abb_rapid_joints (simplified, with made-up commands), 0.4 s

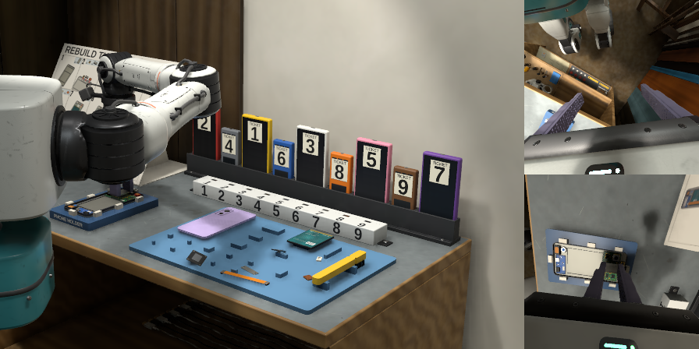R joints 94 24 -95 63 -85 88 -12, 588 -177 42, 0 0 -100, 77 -64 0, 26. L joints 116 45 -88 121 -64 97 -102, 337 159 180, 0 0 -100, 0 100 0, 128. Torso joints 265. Camera -1168 -424 639, 95 -3 -31, -3 -100 1
T_ROB_R: MoveAbsJ [93.9,23.9,-95.2,62.6,-85.1,88.3,-12.0], v10, fine, tool0;
T_ROB_R: g_MoveTo 25.5;
T_ROB_L: MoveAbsJ [115.9,44.9,-88.2,121.2,-63.7,97.2,-101.5], v10, fine, tool0;
T_ROB_L: g_MoveTo 128.0;
Set_torso [265.0];

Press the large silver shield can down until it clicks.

T_ROB_R: MoveAbsJ [95.1,23.9,-94.7,62.4,-84.6,89.7,-12.1], v40, fine, tool0;
T_ROB_R: g_MoveTo 40.5;
